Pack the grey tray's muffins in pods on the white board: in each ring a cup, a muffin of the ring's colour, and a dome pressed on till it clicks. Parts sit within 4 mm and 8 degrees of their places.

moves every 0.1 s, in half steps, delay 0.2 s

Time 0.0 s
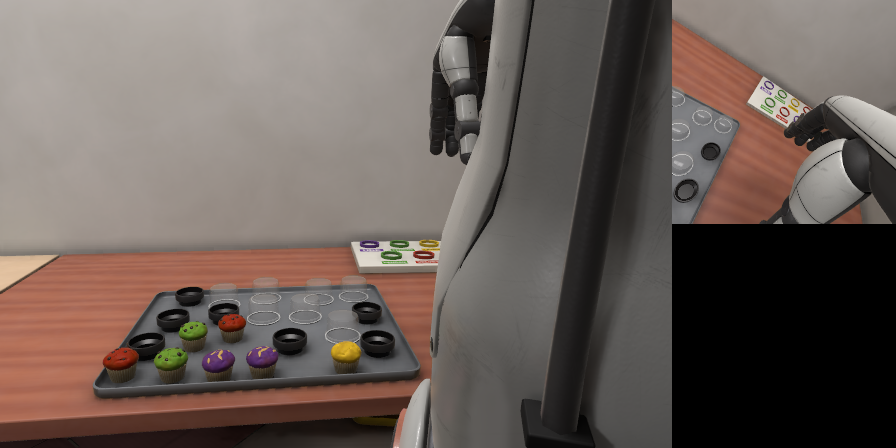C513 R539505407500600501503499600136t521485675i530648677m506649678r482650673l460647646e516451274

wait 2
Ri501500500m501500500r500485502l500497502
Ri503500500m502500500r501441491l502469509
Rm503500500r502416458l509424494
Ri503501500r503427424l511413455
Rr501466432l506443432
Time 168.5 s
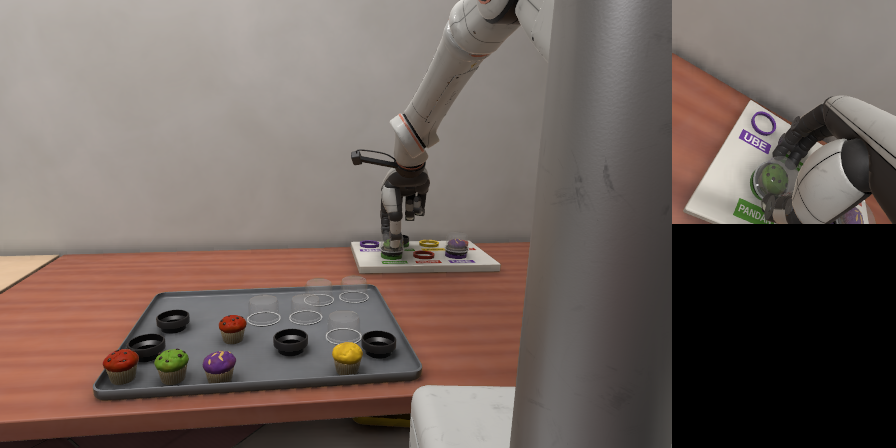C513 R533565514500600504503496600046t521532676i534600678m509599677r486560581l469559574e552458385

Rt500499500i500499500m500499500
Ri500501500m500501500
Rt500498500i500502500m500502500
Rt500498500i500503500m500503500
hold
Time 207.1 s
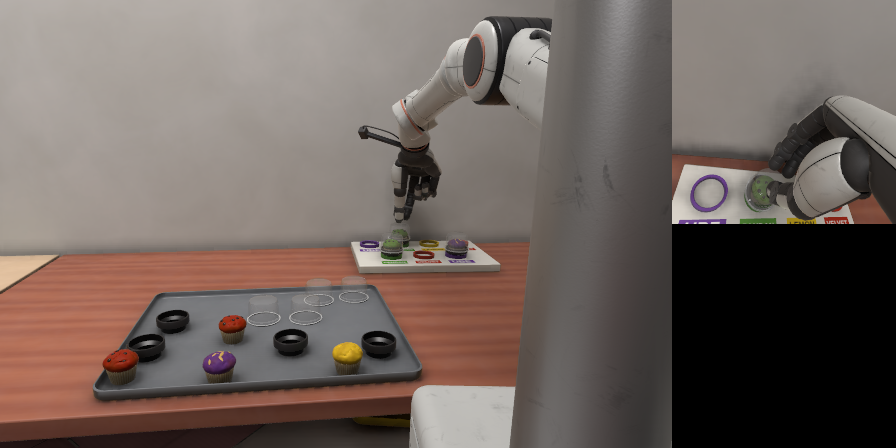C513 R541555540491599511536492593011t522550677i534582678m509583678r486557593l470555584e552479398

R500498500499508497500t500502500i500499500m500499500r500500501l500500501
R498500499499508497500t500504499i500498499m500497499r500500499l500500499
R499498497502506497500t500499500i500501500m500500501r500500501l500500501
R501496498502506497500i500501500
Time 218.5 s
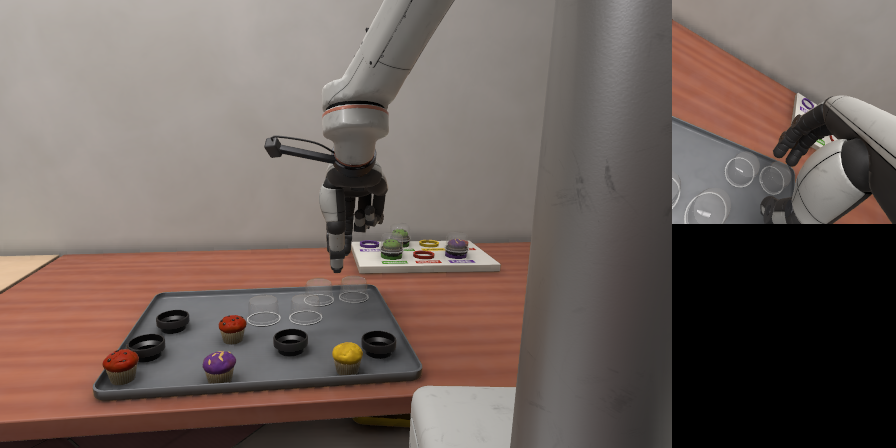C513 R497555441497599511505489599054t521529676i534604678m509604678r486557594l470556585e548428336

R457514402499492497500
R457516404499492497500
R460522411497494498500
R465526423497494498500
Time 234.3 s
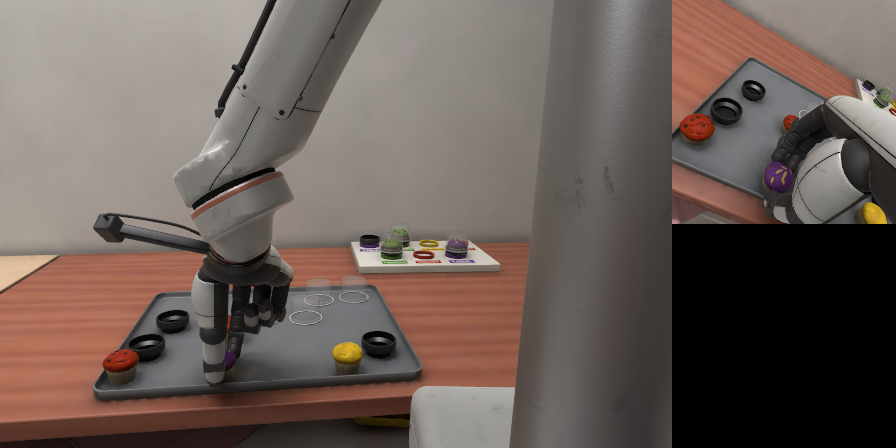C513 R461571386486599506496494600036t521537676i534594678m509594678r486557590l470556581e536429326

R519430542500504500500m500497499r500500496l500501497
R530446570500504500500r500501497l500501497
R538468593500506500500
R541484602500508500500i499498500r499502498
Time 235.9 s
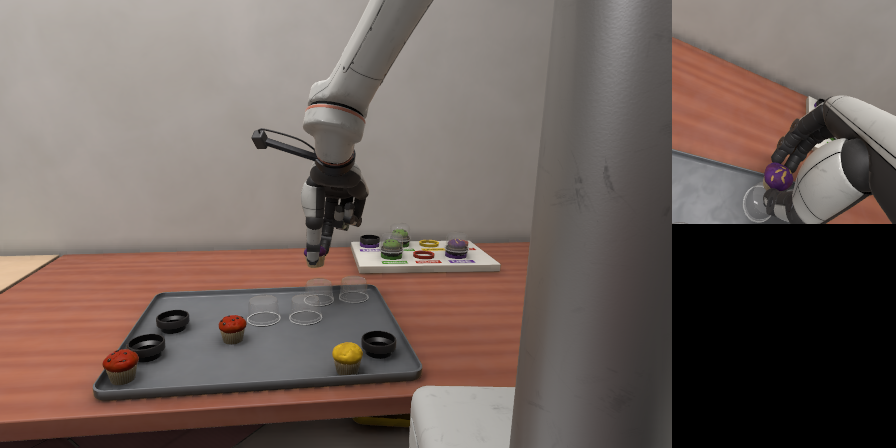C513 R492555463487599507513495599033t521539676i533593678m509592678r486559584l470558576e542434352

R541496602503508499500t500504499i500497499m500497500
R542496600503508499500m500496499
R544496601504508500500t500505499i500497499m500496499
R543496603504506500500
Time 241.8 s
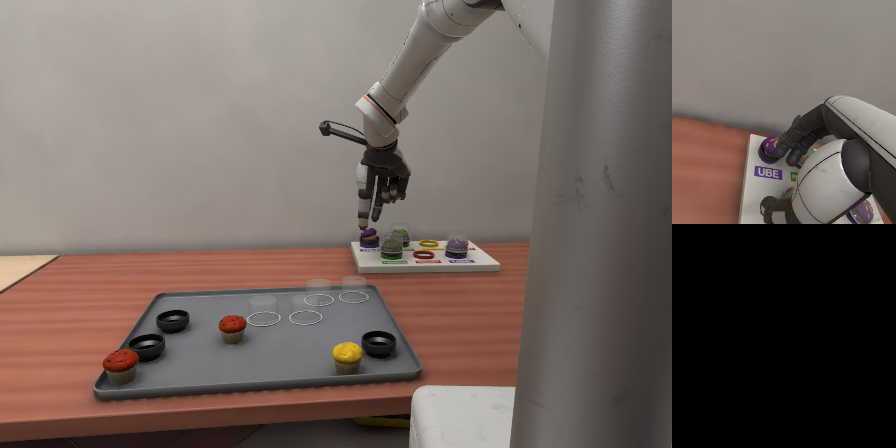C513 R516553507488599511528492596054t521529677i534604678m509604678r486557594l470555585e545452378

R485510397497496501500
R484512399
R484512399
R485514400497498498500
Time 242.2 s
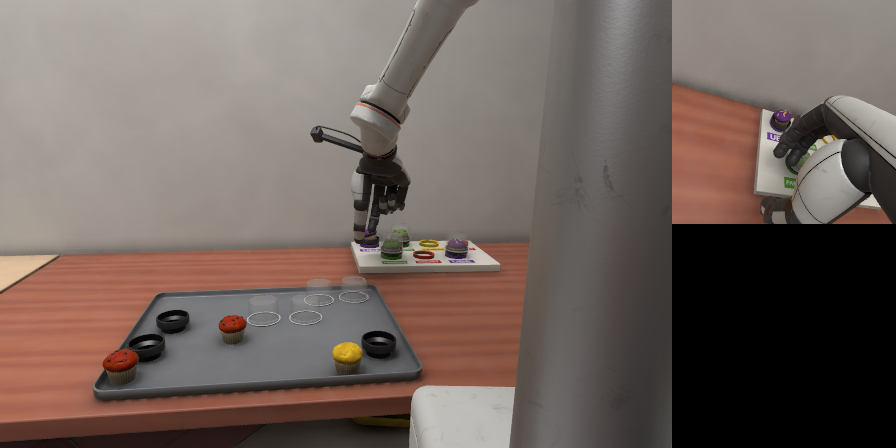C513 R513555488488599511526492596054t521529677i534604678m509604678r486557594l470555585e546441364

R484516402498496499500
R486520410497496501500
R487526420
R492526444
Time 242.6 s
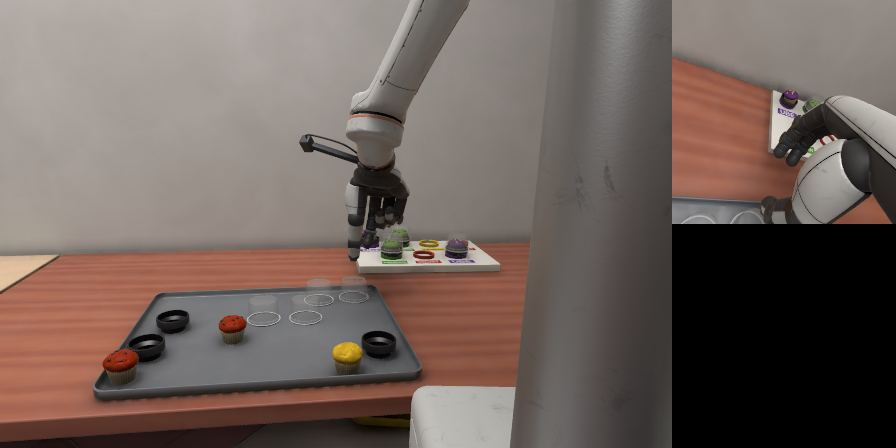C513 R509558467488599511524492597054t521529677i534604678m509604678r486557594l470555585e547434353

R497524470
R500516488
hold
hold
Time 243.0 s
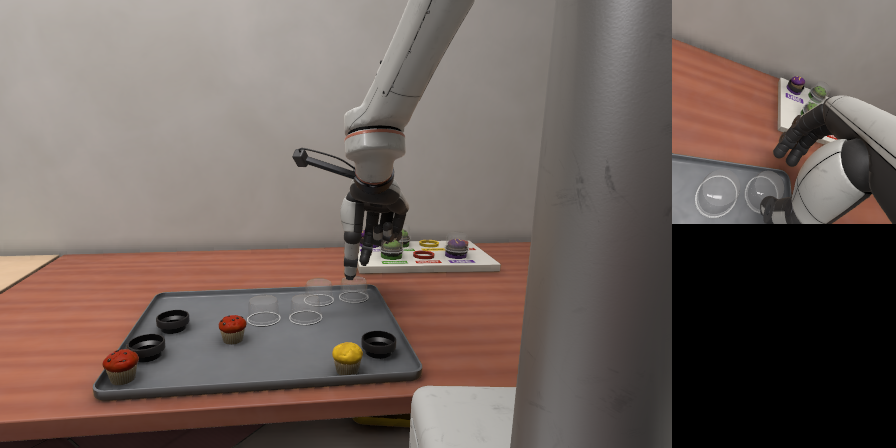C513 R508563459488599510524493597054t521529677i534604678m509604678r486557594l470555585e546433351

hold
hold
R503508499
R503518499
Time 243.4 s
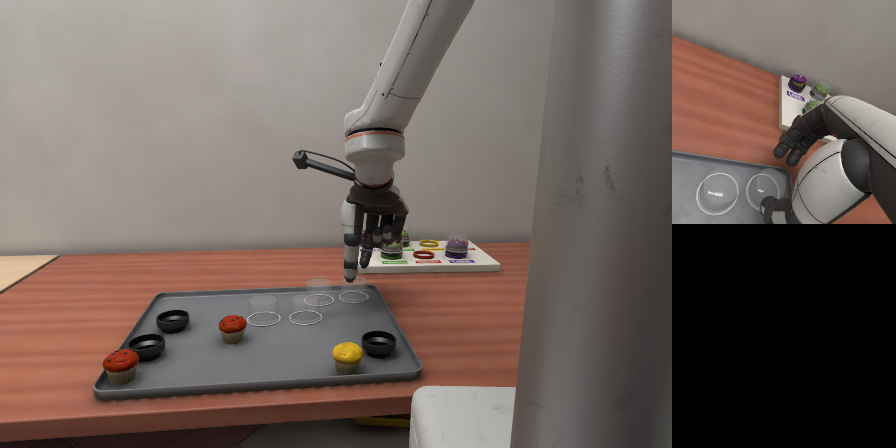C513 R508563459488599509524494597054t521529677i534604678m509604678r486557594l470555585e546433351

R503528499
R501530498
R501528498
R501516498
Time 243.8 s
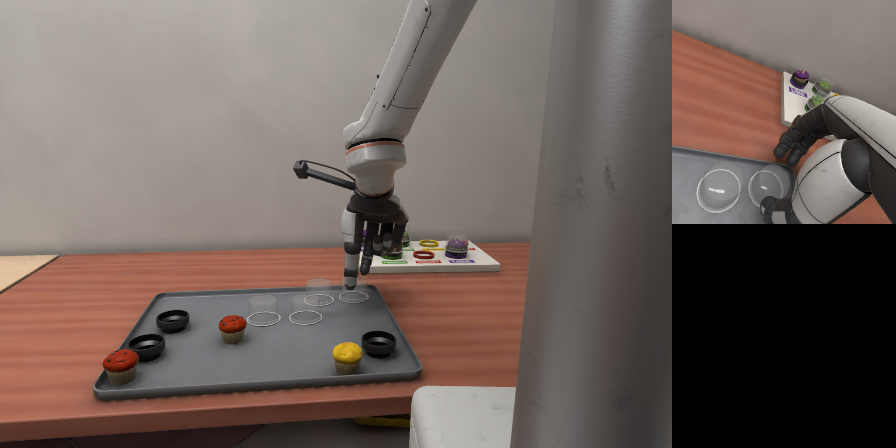C513 R508569459488599509524494597054t521529677i534604678m509604678r486557594l470555585e544435354

R502508497
hold
hold
hold
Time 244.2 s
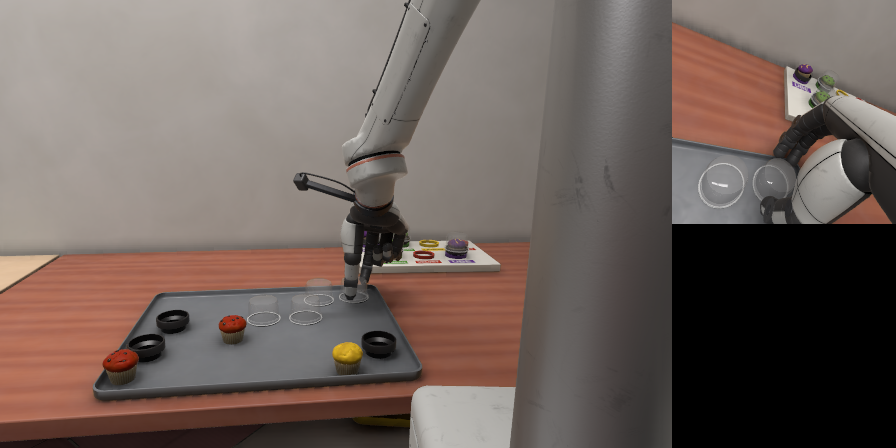C513 R508572459488599509524494597054t521529677i534604678m509604678r486557594l470555585e544436356

hold
Rt500503500i500497500m500498500
Rt500505500i500495500m500495500
Rt500505500i500495500
Rt500504500i500495500m500495500
Rt500499500i500499500m500495500
Rt500503499i500498499m500499499l500500499
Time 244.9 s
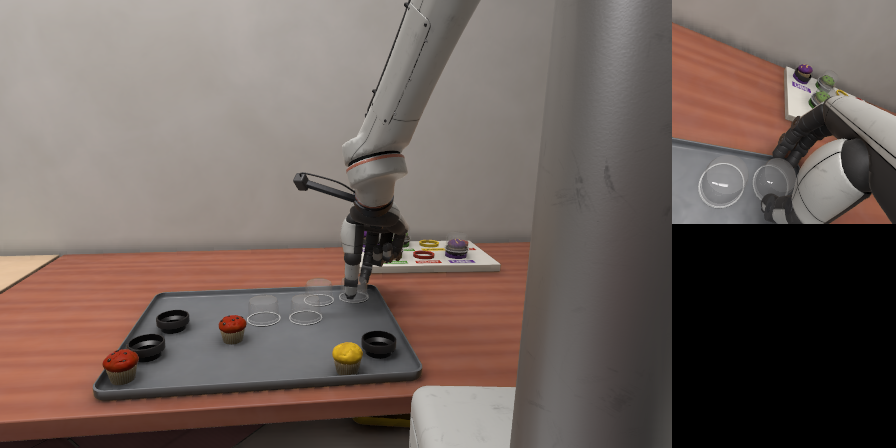C513 R508572459488599509524494597047t521532677i534600678m509600678r486557594l470555585e544436356

Rt500507498i499497499m500499499r500500496l501501496
Rm500500499
R503496499m500498500r500500496l501501496
R503484499t501505500i500496500r500500496l501501496
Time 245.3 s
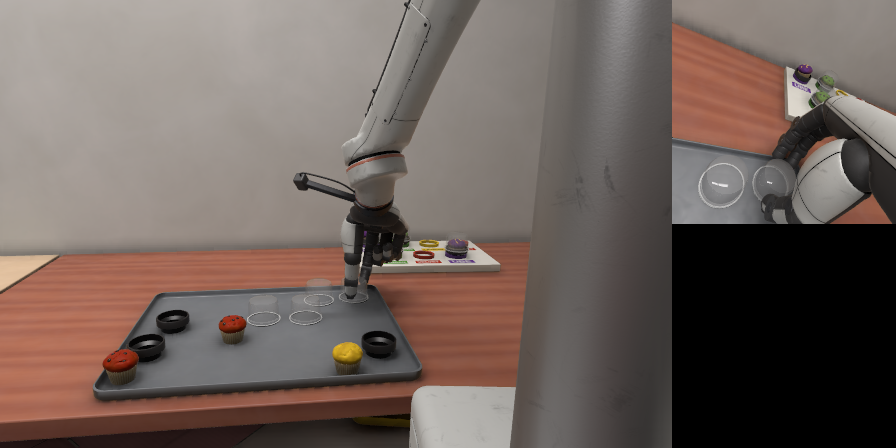C513 R508572459488599509524494597045t521533676i534599678m509599677r486557592l470556582e544436356

R501466498r500500496
R502440501r500501496l500501497
R504420509t501506499i499496499m500497499r500501496l500501497
R509424536
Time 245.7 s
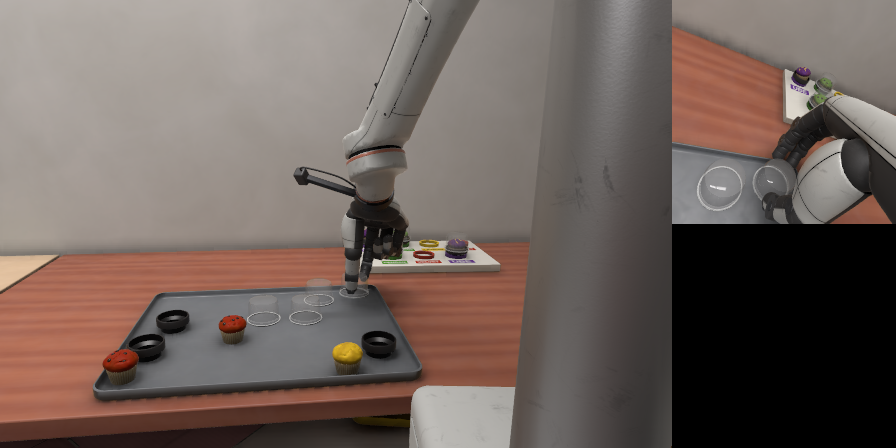C513 R508565460488599510524494597043t521534677i534598678m509598678r486557586l470557577e546434352

R514440569t501507499i499496499r499501497l500501498
R518464590498502499500
R519478600
R519488600502502501500t500506499r500502499l500500499
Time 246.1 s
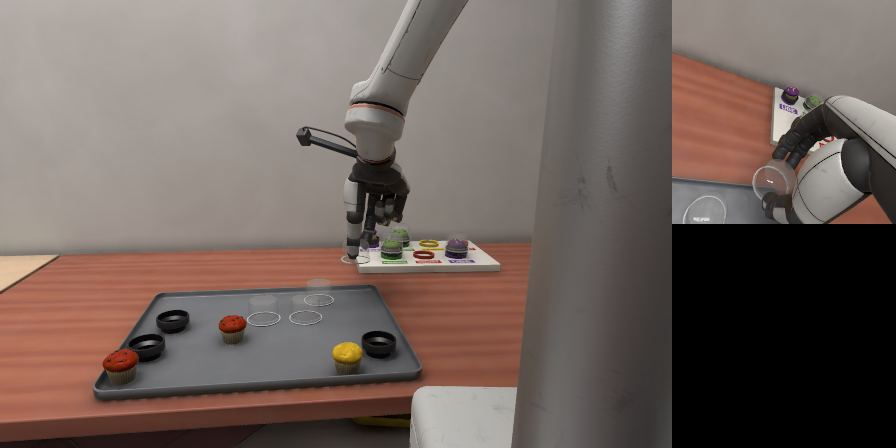C513 R510552473488599509525494597042t521535676i533598678m509598677r486558582l469558575e547434354

R521492601502504501500
R523494602503504499500
R522494604
R521496601504504500500
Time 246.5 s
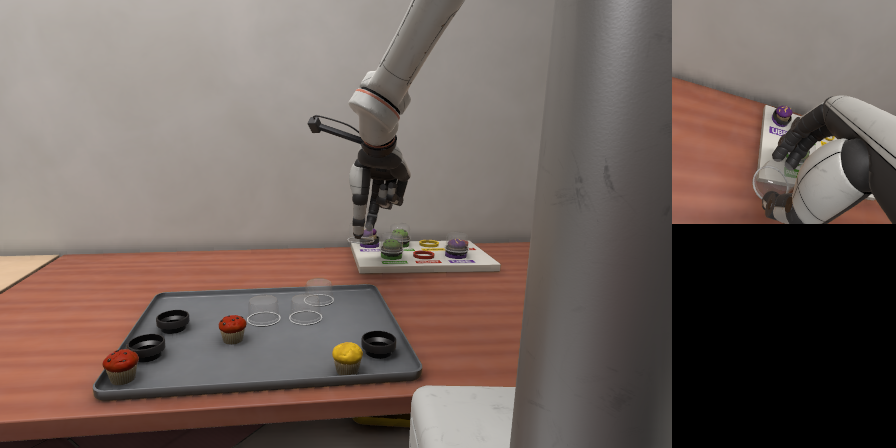C513 R514550493488599508526495596041t521535676i533598678m509598677r486560582l469559574e546443368

R523496602
R521498601503504499500
R521498601
R518504590504502500500
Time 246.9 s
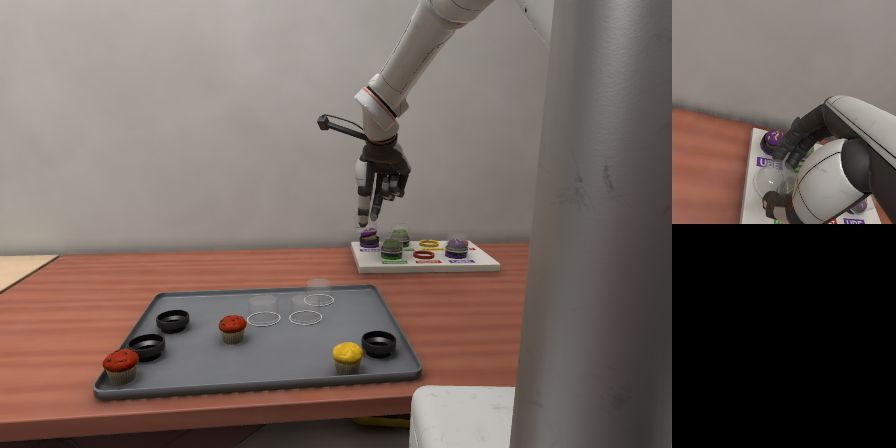C513 R518550515488599508528495596040t521536676i533597678m509597677r486560582l469558574e546458384

R516510578504504500500
R513514559
R508518537
R507516520
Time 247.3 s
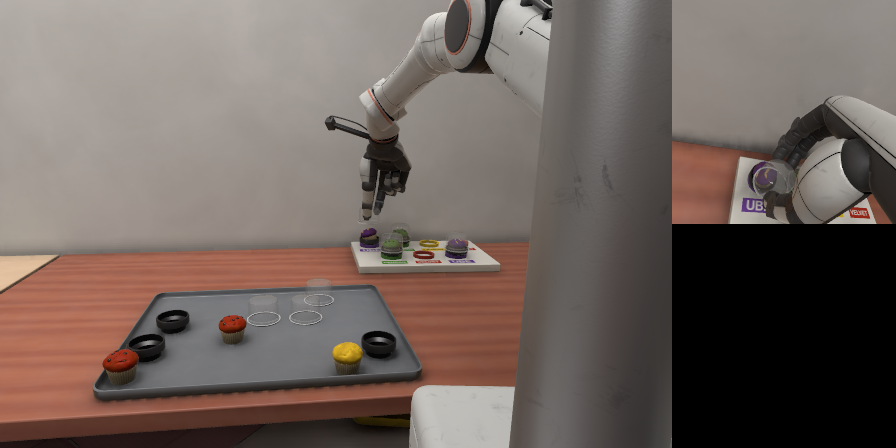C513 R521552535488599509530495595040t521536676i533597678m509597677r486560582l469558574e545478396

hold
hold
hold
hold
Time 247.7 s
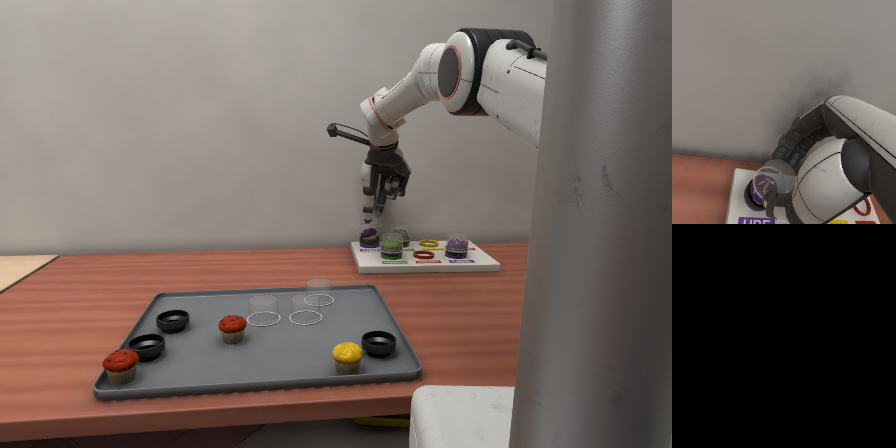C513 R522554538489599510530494595040t521536676i533597678m509597677r486560582l469558574e545482398

R496500500
R489500498
R485502498
R485502498
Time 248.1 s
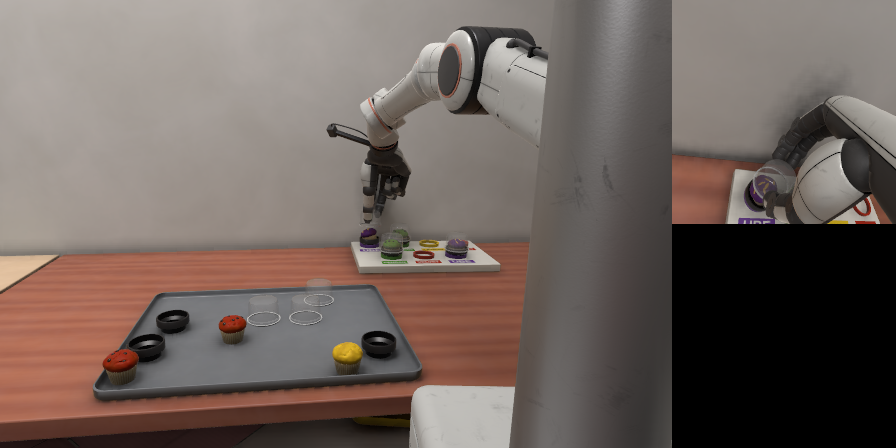C513 R521554538489599510530494595040t521536676i533597678m509597677r486560582l469558574e545483398

R487504499
R491504499
R498506499
R504506498
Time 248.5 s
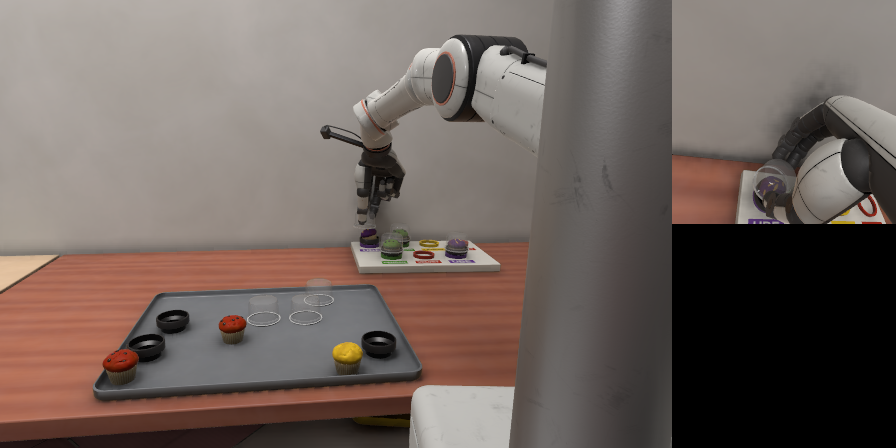C513 R517555539489599510530494595041t521535676i533597678m509597677r486560582l469558574e543486398

R507506497
R509506496
R509506496
R509506496
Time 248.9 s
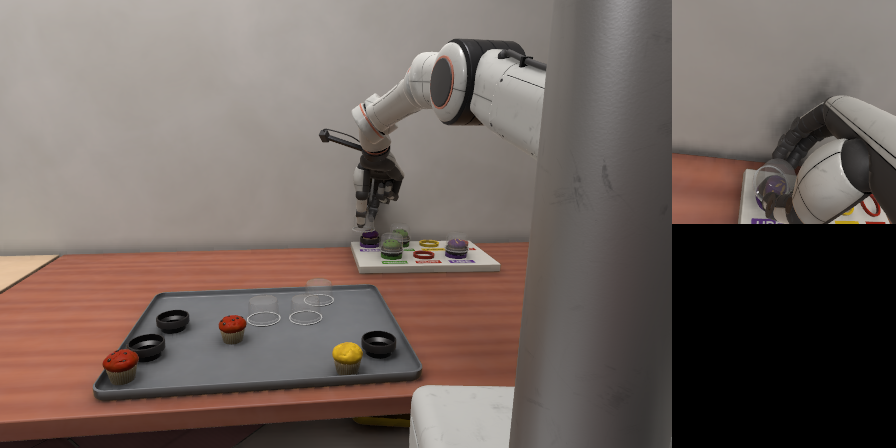C513 R518557539489599510530494595043t521534677i534598678m509598677r486560582l469558574e543485398

R511502497
R514500497
R515500498
R514498497
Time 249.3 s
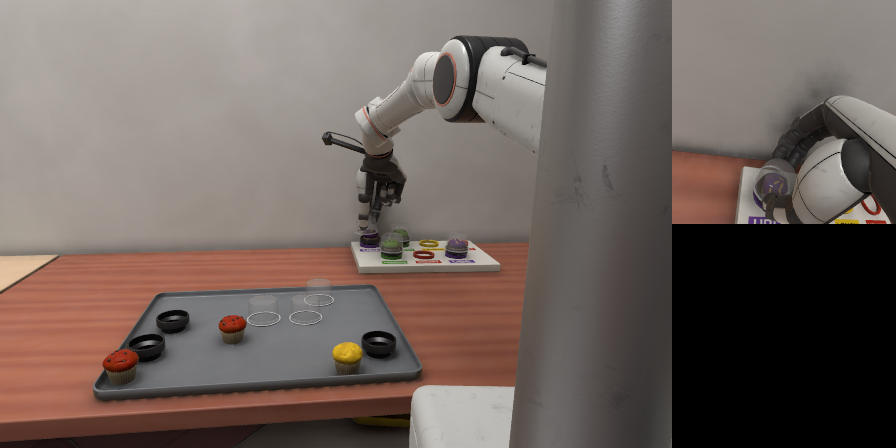C513 R520559539489599510530494595044t521533677i534599678m509598677r486560582l469558574e544484398

R509496496
hold
hold
hold
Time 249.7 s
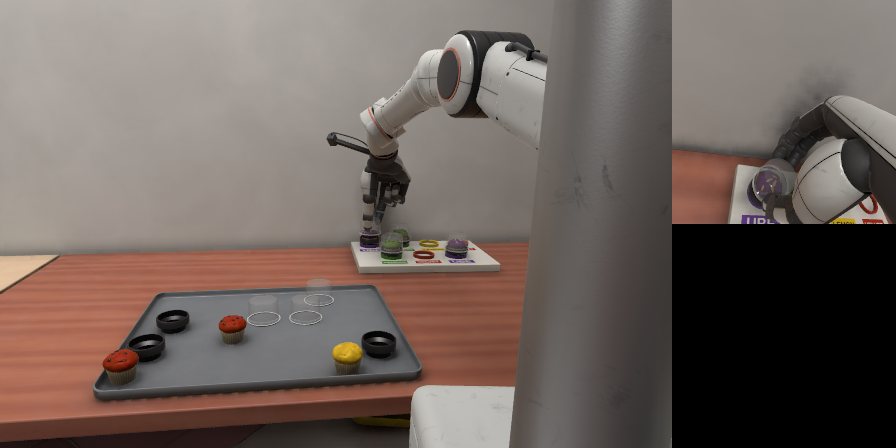C513 R522559538489599510530494595044t521533677i534599678m509598677r486560582l469558574e545483398

R504506498
R505516499
R504520498t502508499i500495499m500497500
R502516497
R502506497
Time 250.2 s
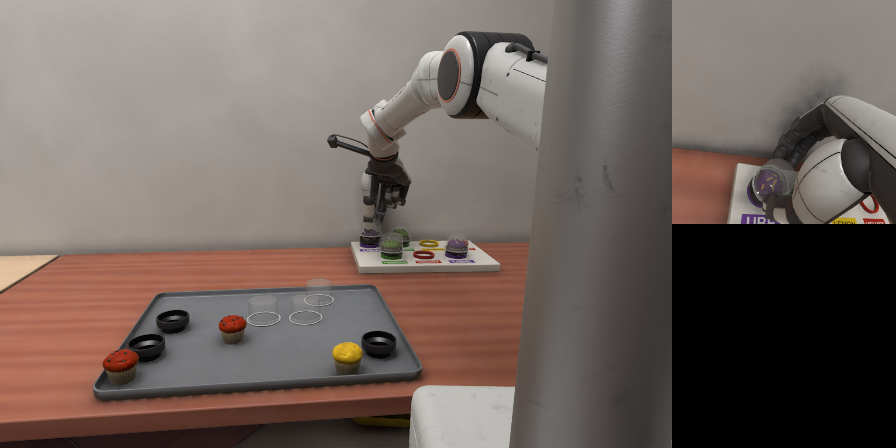C513 R522562538489599510530494595044t521533677i534599678m509598678r486560582l469558574e545484399

hold
hold
Rt501506499i499496499m500498499
Rt500502500i500499500m500499500
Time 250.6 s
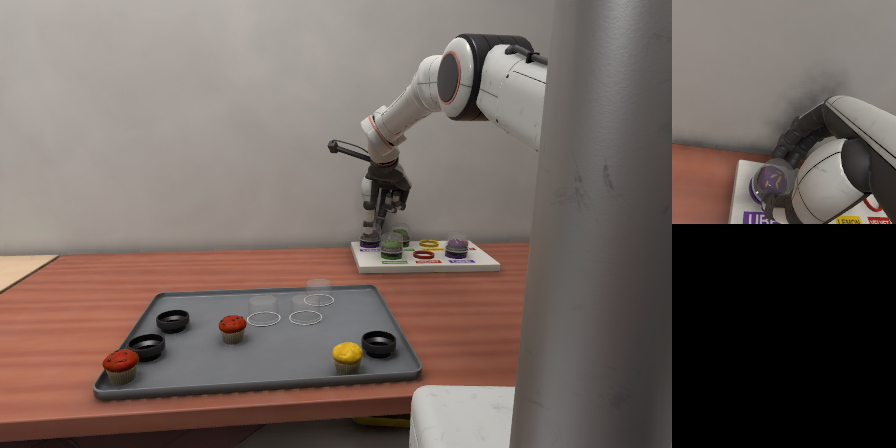C513 R522563538489599510530494595044t522533677i535599678m509598678r486560582l469558574e545484399

Rt500499500i500501500m500501500
Rt500499500i500501500m500502500
Rt500498500i500502500m500502500
Rt500498500i500503500m500503500
Rt500496500i500504500m500504500
Rt500497500r500500501l500500501
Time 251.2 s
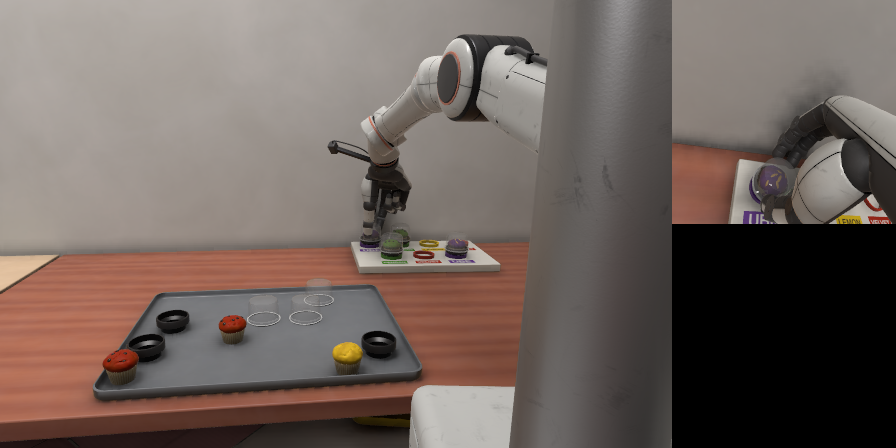C513 R522563538489599510530494595050t522530677i535602678m509601678r486560582l469558574e545485399

Rt500499500i499501500r500497504l500500504
Rr500496505l500499505
R501494498r500498508l501497507
R501480498t500501500r500500506
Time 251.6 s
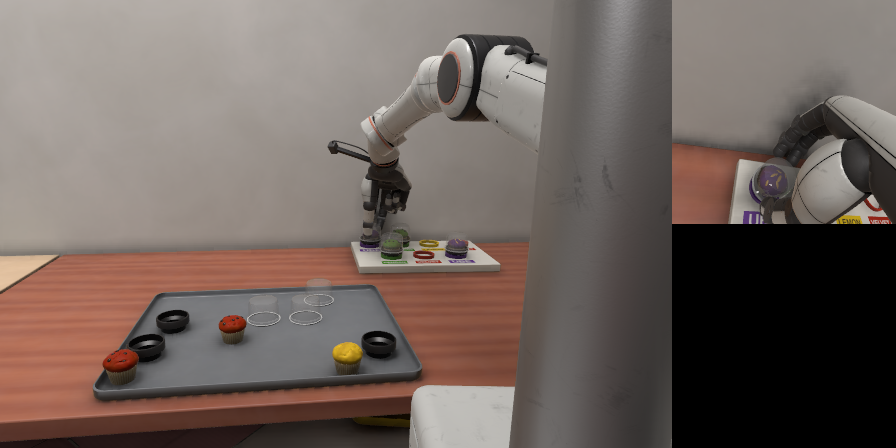C513 R522563538489599510530494595054t522528677i534604678m509604678r486556586l469558578e545484399

R499466497r500501505l501498504
R499458497r500500503l501500503
R499464497r500500503
R501478498
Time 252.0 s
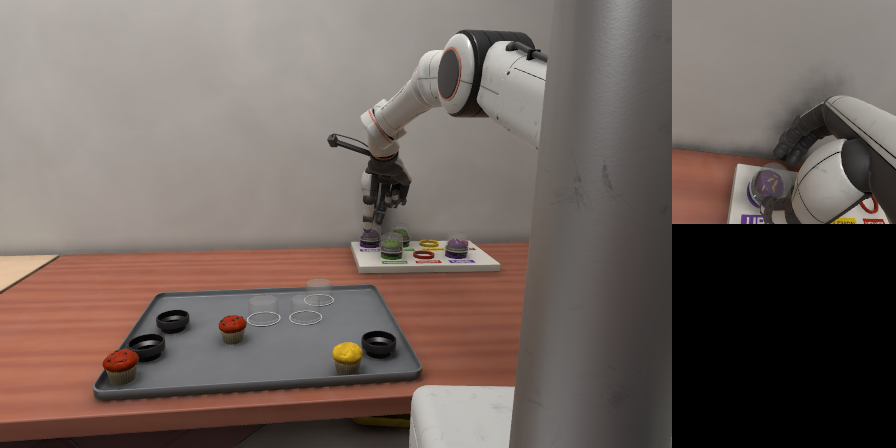C513 R522556538489599510530494595053t522529677i534604678m509604678r486557592l470555584e545483398

hold
hold
R501496498t500504500i500496500m500497500
R501496498502502501500t500509500i500490500m500492500
R501498498503504499500t500513500i500487500m500488500
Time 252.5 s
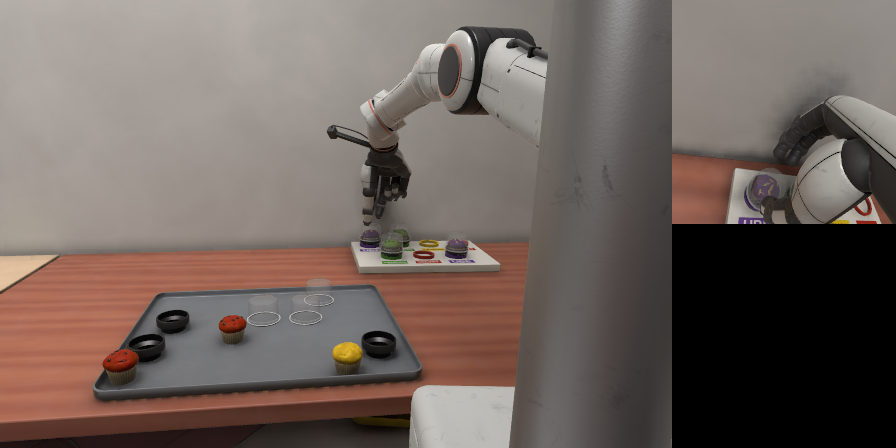C513 R522555538489599510530494595052t522530677i534603678m509603678r486557594l470556584e545483398

R501498498503506499500t500512500i500487500m500488500
R501496498504508498500t500512500i500486500m500488500
R501498498504508498500t500511500i500493500m500489500
R500498500504508498500t499504500i500494500m500495500
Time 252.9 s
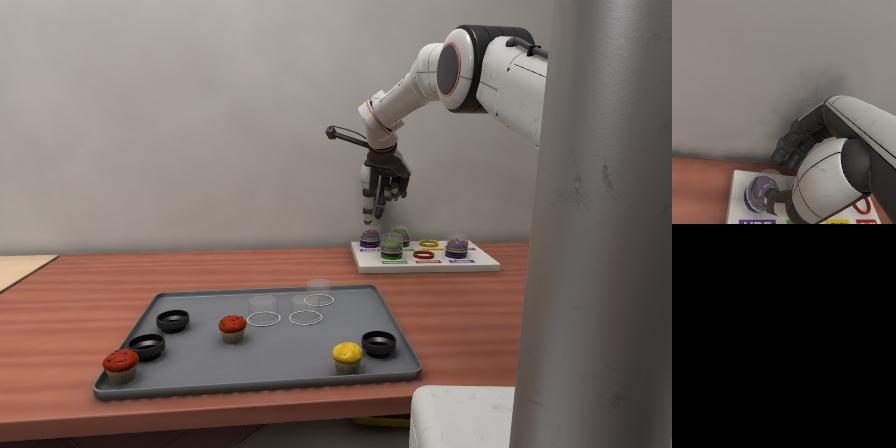C513 R522555539489599512534492594026t522543677i534589679m509591678r486557594l470556584e544482397

R500498500504510498500t500501499i500498499
R501498498505512499500t500504498i499496499m500498499r500500499l500500499
R501498498505512499500t500502500i500499500m500498500r499500500l500500501
R502496501504510498500t500504499i499498499m500498499r500500499l500500499
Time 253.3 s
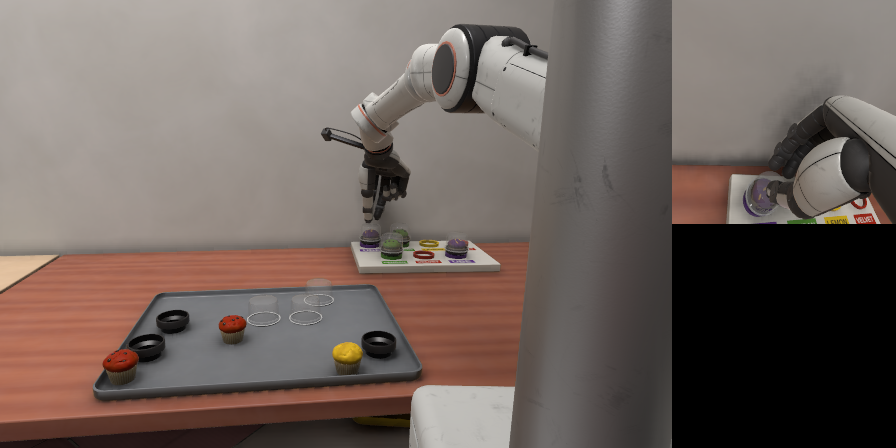C513 R522555539492598516542488590011t522550676i534581678m509584678r486557594l470556584e542482397

R500498500504508498500t501508497i499495498m500496498r500501497l500500497
R501498498504508498500t499500500i500501500m500499500r500500501l501500500
R501498498t499497501m500500501
R501498498501504498500r500500502l500500502
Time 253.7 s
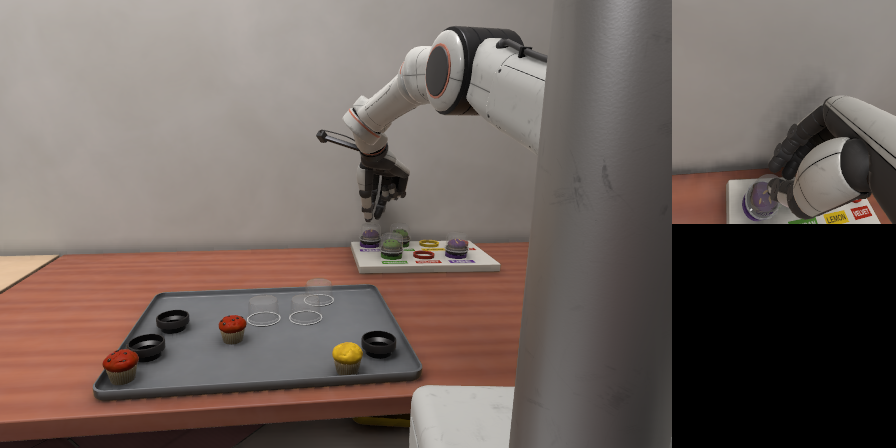C513 R522555540495598520548485587001t522557674i533577677m509580676r486557592l470556582e541483397

R504500498t500498501l500500501
R502502497
hold
R501502498
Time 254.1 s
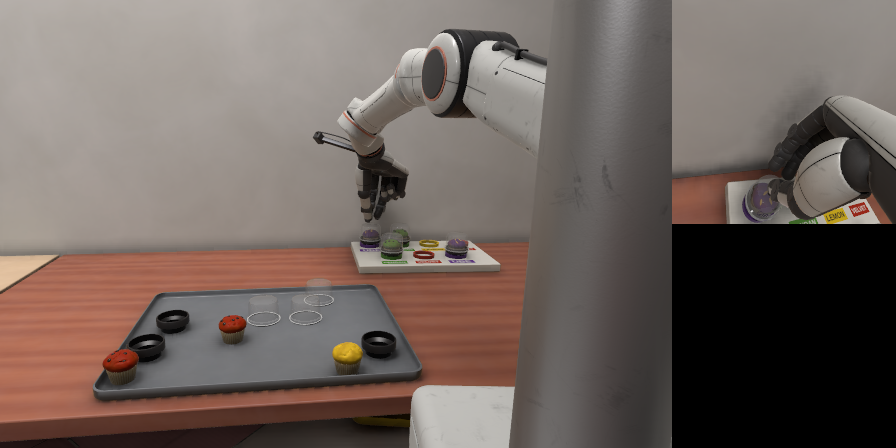C513 R522555540496598520549484586008t521552676i533581678m509581678r486557594l470556585e540484397

R501502498
R502506497
R502506497
R502512497
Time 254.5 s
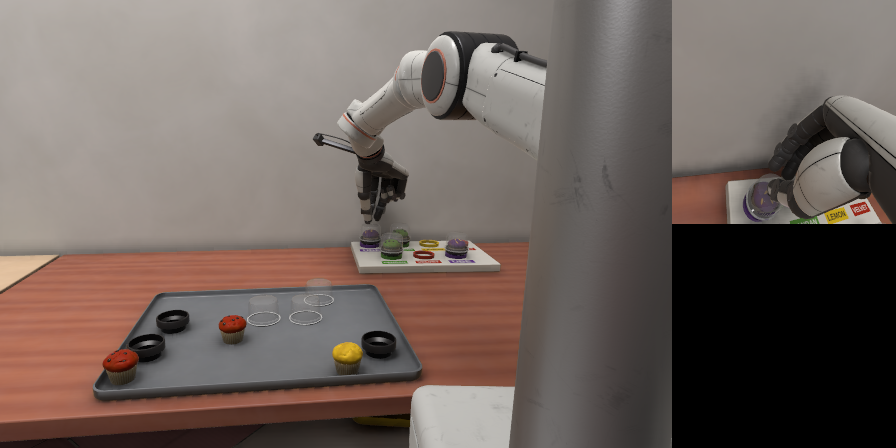C513 R521556540496598520549484586008t521552676i534581678m509581678r486557594l470556585e540484397

R503518495
R503524495
R505530496
R505534496t499496501
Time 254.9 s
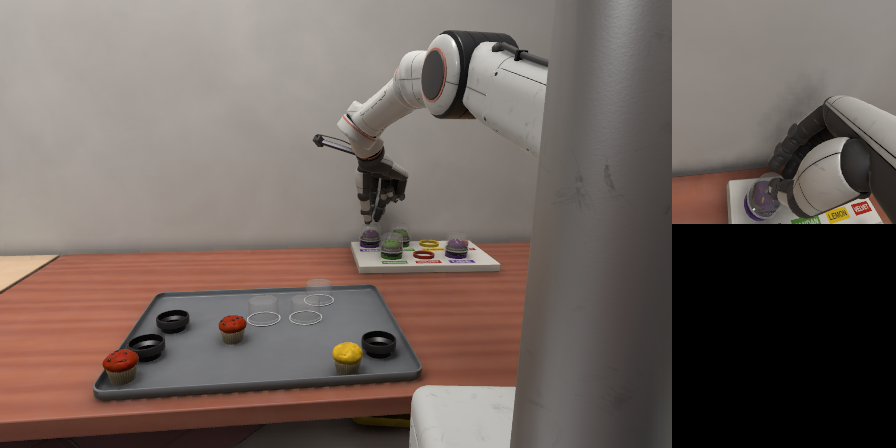C513 R521556540495598521549484586005t522555676i534581678m509581678r486557594l470556585e540484397

R507538497t499495502
R507538497t499493502
Rt499492503
Rt499491503
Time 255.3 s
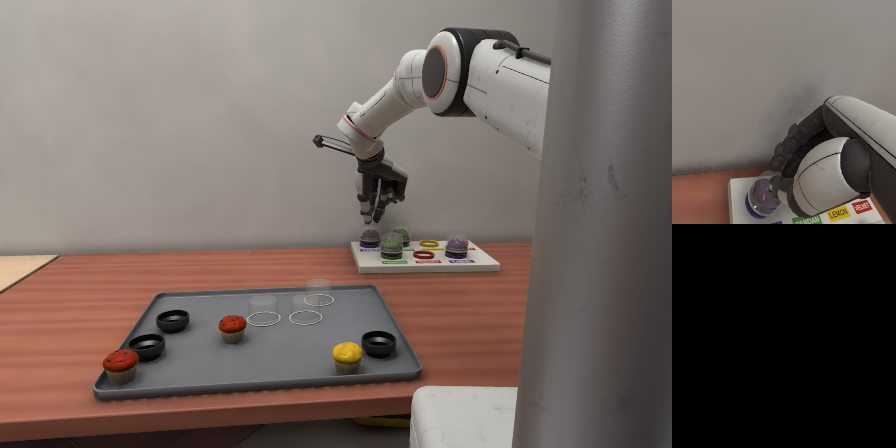C513 R521557539495598521549484586003t522556675i534581678m509581678r486557594l470556585e540483397

Rt498490503
R505534499t498486503i500503500m500503500
R506514501t498478503i500509500m500509500
R505490503t498471502i500514500m500514500
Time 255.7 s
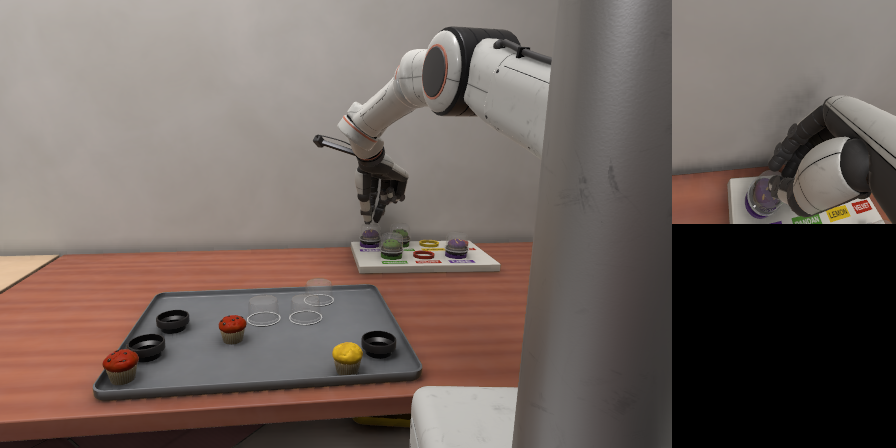C513 R521557539495598521549484586004t522556676i534581678m509581678r486557594l470556585e540483397

R503486502t498465500i500517500m500517500
R501488498t499469498i500514500m500515500
Ri500509500m500509500
Rt501502499
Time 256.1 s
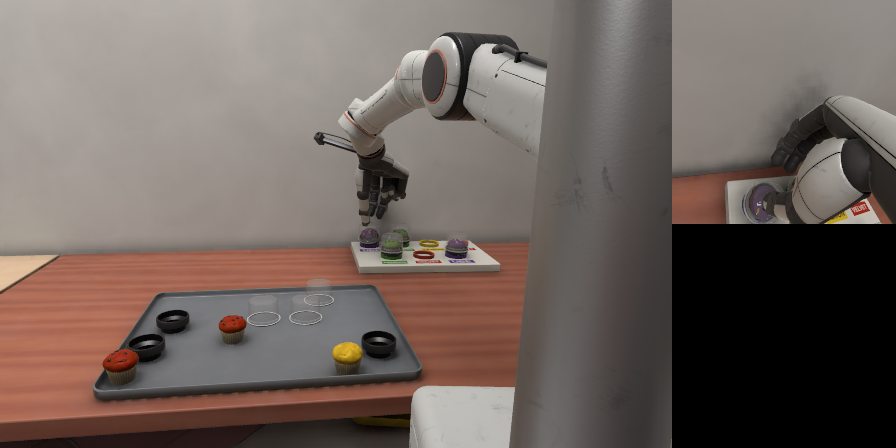C513 R522555540496598520549485586052t520524677i533597678m509597678r486557594l470556585e540484397

R502498497499496502500t501514501
R502498497499494502500t501516501
R505498496497492501500t501510500
R503498495496492502500t500505500
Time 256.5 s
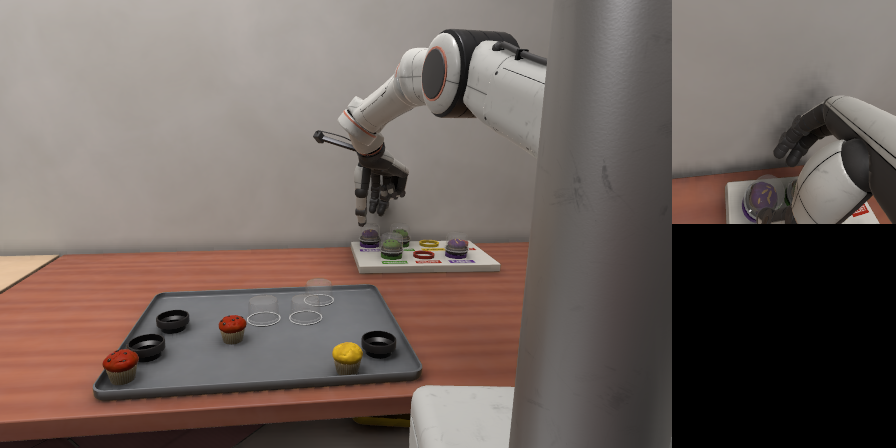C513 R521554540495598520547485587060t521522676i534604678m509603678r486557594l470556585e541483397

R504498498496490502500t500502500
R502496497496490502500
R503498495496490502500
R503498495496490502500
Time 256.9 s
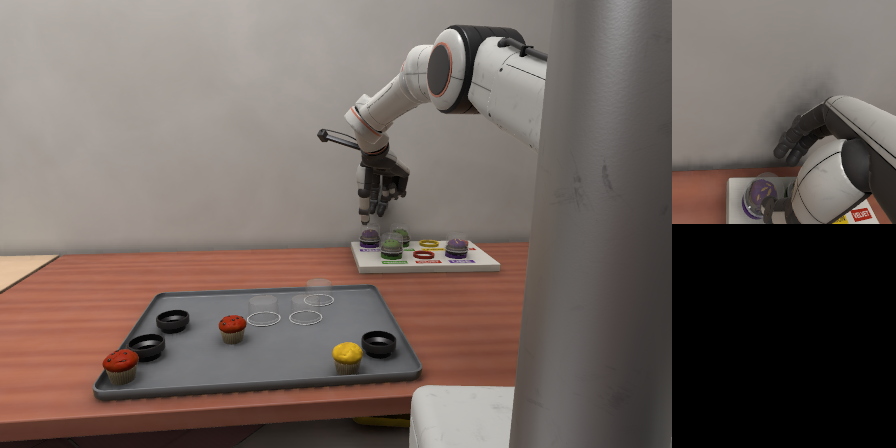C513 R522554539493598516541489591053t521529677i534604678m509603678r486557594l470556585e542482397

R503498495496490502500
R502498497498490503500
R502498497498492503500
R503498495496494502500
